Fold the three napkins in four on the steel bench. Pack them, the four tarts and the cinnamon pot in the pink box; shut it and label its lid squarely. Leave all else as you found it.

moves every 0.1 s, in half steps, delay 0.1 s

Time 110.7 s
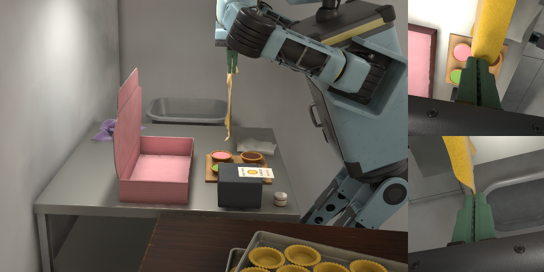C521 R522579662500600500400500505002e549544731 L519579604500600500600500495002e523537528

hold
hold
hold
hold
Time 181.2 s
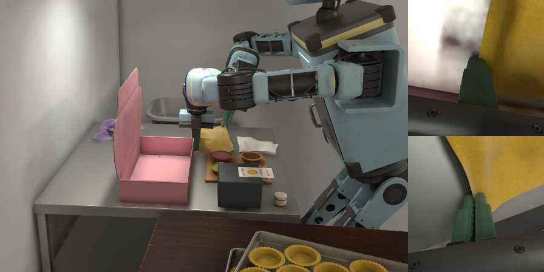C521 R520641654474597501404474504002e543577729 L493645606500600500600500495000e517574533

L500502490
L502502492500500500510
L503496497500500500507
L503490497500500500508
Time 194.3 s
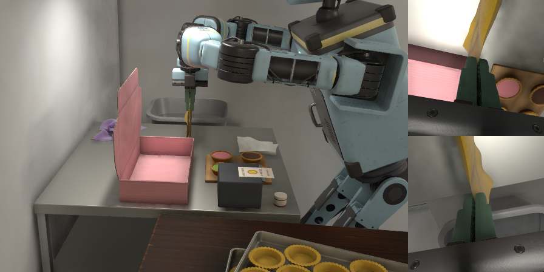C521 R488611657500600500400500503002e534561719 L486611608500600500600500497002e517557536

R475488501 L473490502
R482492500500502500500 L481492502
R490496500 L490496500
L496498499
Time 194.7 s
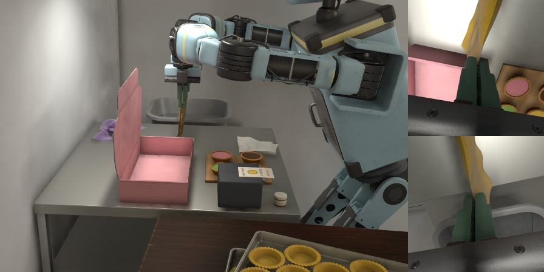C521 R483609657500600500400500504002e532560715 L481609608500600500600500495002e516556539

hold
hold
hold
hold
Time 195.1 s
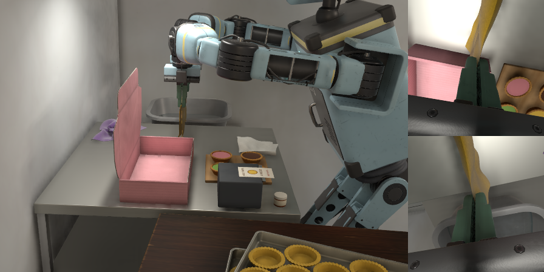C521 R483609657500600500400500504002e532560715 L481609608500600500600500495002e516556539

hold
hold
hold
hold
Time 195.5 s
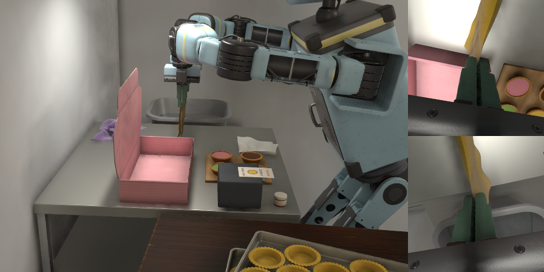C521 R483609657500600500400500504002e532560715 L481609608500600500600500495002e516556539

hold
hold
hold
hold
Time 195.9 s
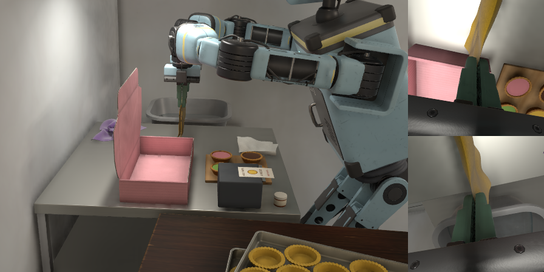C521 R483609657500600500400500504002e532560715 L481609608500600500600500495002e516556539

R504506501 L502506500
R506512499 L506512499
R510518500 L511520498
R512522501 L513522499
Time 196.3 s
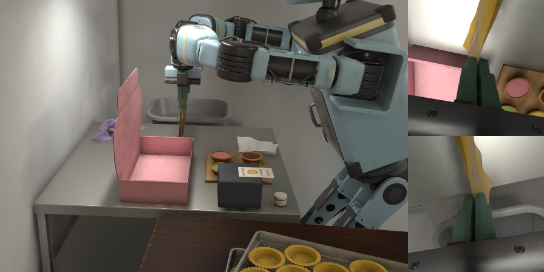C521 R484611657500600500400500504002e532561716 L481610608499600500600501495002e516556539

R515524499 L515524499e499506494
R517524498e504504509 L518524500e502504490
R519524498 L520524500
R520524500500502502500 L520524500
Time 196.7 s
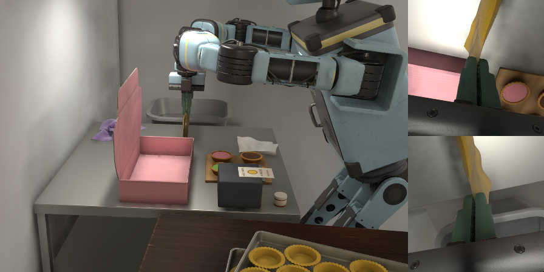C521 R487616656500600500400500504002e533563718 L485616608499600500600501495002e516558537

R525526499 L523526499500500502500
R527528500501500504500 L527528498501500504500
R529528498501500506500 L531528499501500506500
R531528499501500506500 L531528499501500506500
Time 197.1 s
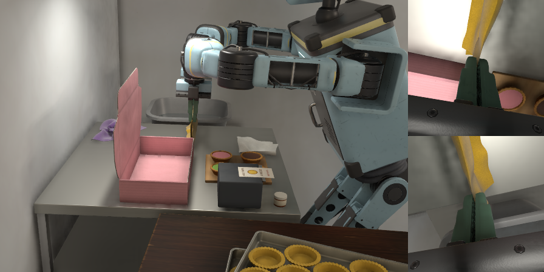C521 R493622656496600500400496505002e536566721 L491622608496600500600504495002e517561533

R535530499500500508500 L533530499500500508500
R535532499500500508500 L535532498500500508500
R535530498500500508500 L537530498500502508500
R535530498500500510500 L537530500500500508500e501504494
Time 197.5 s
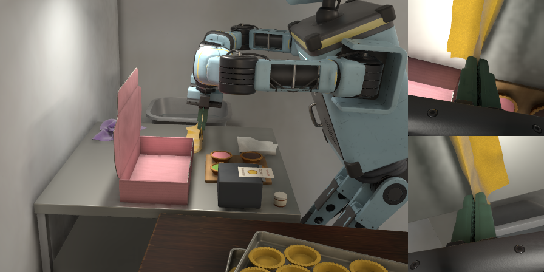C521 R500628656491600501400491505002e538569724 L498628607491600501599509495002e517563531

R537530500500500510500 L535530498500500510500
R537528500500500510500 L535528499500500510500
R533526499500500510500 L535528499500500508500
R531526499500500508500 L533526499500500508500
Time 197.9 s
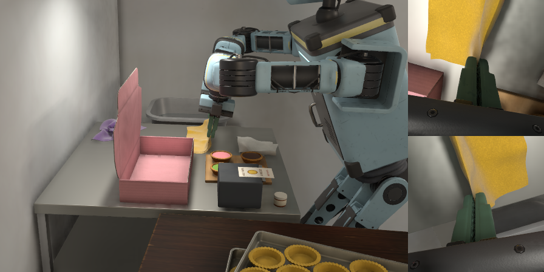C521 R508634656483599501401483504002e541572728 L506634607484599501599516495002e517565530

R529524498500500508500e507508506 L529524498500500510500
R527520498500500508500 L527520498500500508500
R525518499500500508500 L525518499501500506500
R522518501501500506500 L521516498501500506500
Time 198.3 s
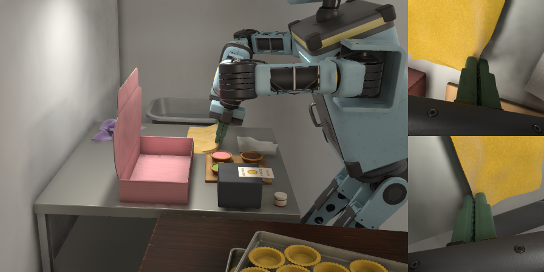C521 R515640655477597501403477504002e543575729 L513640607477597501597523496002e517568530

R516512500501500504500 L516512500499500506500
R513508499499500504500 L513508499499500504500
R506504499500500502500 L506504499
hold
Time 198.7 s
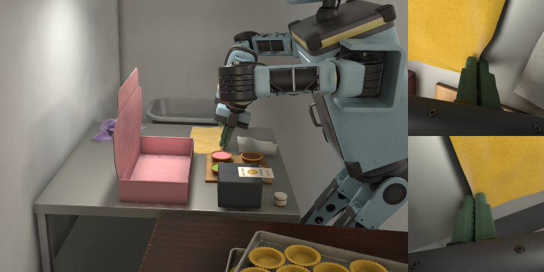C521 R518642655474597501404474504002e544577730 L515641606474597501597526495002e517569531

hold
hold
R502500500500500500510 L502500500500500500510
R506500499500500500520 L506500501500500500520
R510500500 L510500500
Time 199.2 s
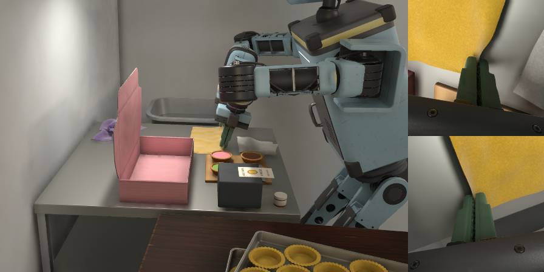C521 R518642655474597501403474504011e544577730 L516641606474597501597526495015e517569531

R512500501500500500505 L513500499
R516500500 L516498500
R521498498 L520496500
R520494500 L520494500
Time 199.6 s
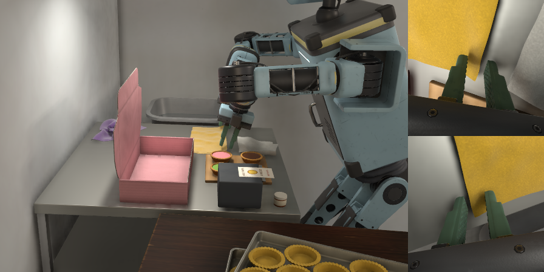C521 R521641655474597501403474504023e545577730 L519641606474597501597526495022e517569532

R516490500500500500503 L519492498500500500504
R511482498500502500500 L511484498
R504476499500502498500 L503476497e499478496
R500468500499504496500 L497468493
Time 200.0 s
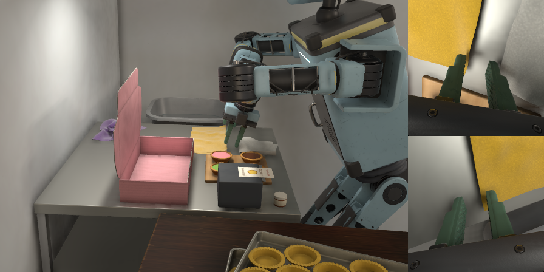C521 R524639655474597501404474505026e545577730 L522639606474597502597526495026e517569532

R500462500497506495504 L498462491500500500504
R498462500497508495500e498472502 L498462491
R500468500499508494500 L498466489
R498474500499510496500 L496468489
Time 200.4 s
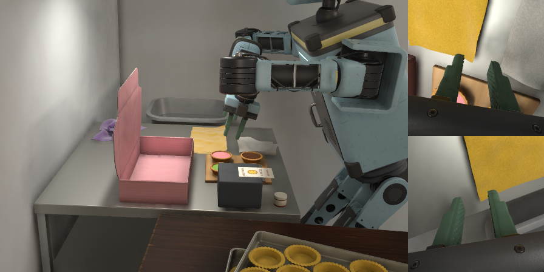C521 R524632655477597501403477509030e544572731 L522632604474597502597526495030e517563529

R497478497498514498503 L496472489500500500504
R497480495498516498500 L495474487498500498500
R495480493497518497500 L493474486
R493482492497522497500 L491474484501500496500
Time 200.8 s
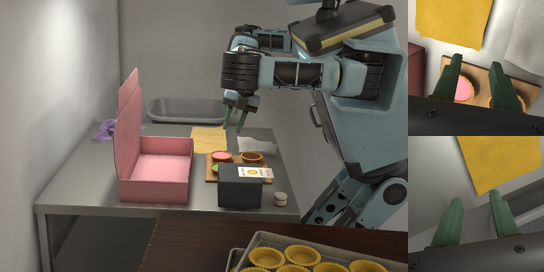C521 R524626654480598502404480519033e543569730 L521625602475597501597525495034e518560526

R494484490497524497500 L490476481501500496504
R495482487497526497500 L490474481499500496500
R495484487498528498504 L488474481499500494500
R493484486497530497500 L488476481499500494500
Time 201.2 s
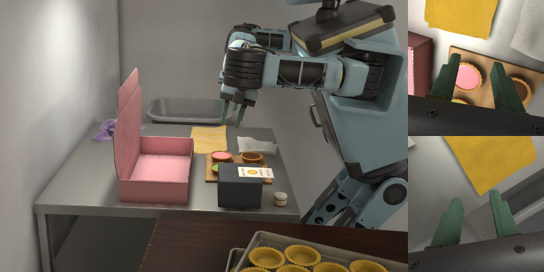C521 R522622652482598503408483536033e541568727 L519620598478597501597522495038e520557521

R491484484497532497500 L488476479499500494504
R492484482497532495500 L488476479500500492500e511484476
R492484480495532497500 L486476479500500492500
R490486479495534497500 L486478479500500492500
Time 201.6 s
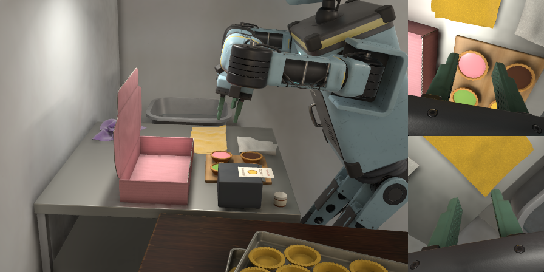C521 R520619648486599504421486559037e536567722 L515614593484599501599516495042e523553514

R492488482497536495504e484488478 L486480479499500494503
R490486479497536497500 L486480479499500494500
R491486477497534497504 L486480479500500492500
R493488478495534497500 L486482481500500492500
